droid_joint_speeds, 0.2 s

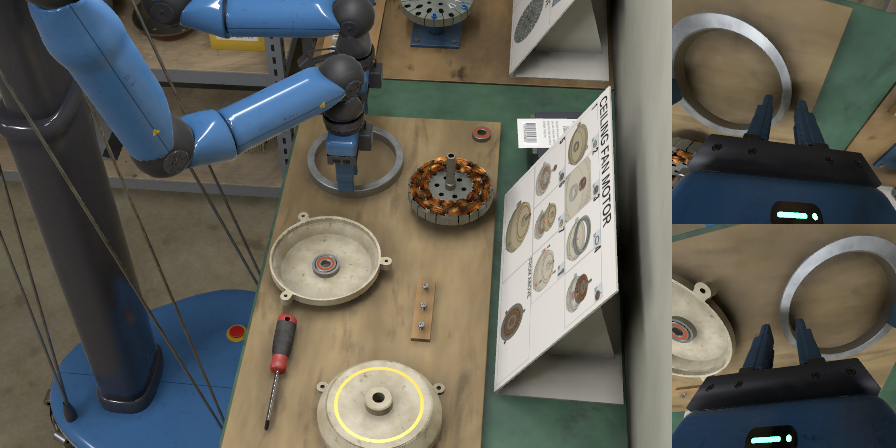R joints -42 7 83 0 -91 42, 377 54 61, 0 0 -100, -1 100 0, 32. L joints 0 -10 102 0 -92 1, 375 213 62, 0 0 -100, -1 100 0, 32. Torso joints 828. Base. Camera 640 -1313 1436, -14 67 -73, 99 15 -6

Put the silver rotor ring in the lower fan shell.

[0.00, 0.04, -0.21, 0.00, 0.17, 0.00, 0.65, 0.02, 0.03, -0.20, 0.00, 0.16, -0.02, 0.66, 0.000, 0.000, 0.000, 0.00]
